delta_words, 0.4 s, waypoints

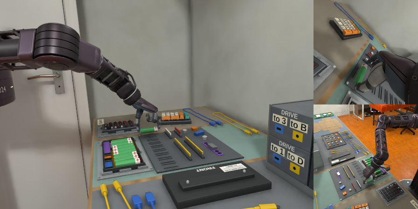R -41 256 778, 0 100 0, 97 0 25, 41, tips 13 2 105, 13 75 105, 5 37 57, -8 33 51, -17 33 47. Base. Camera 290, -1 22 98, 100 5 0

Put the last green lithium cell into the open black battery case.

R left 60 up 20 near 40 tipleft 1 close 15t501514500i501486500m500500497r500500498l500500498 B500500500
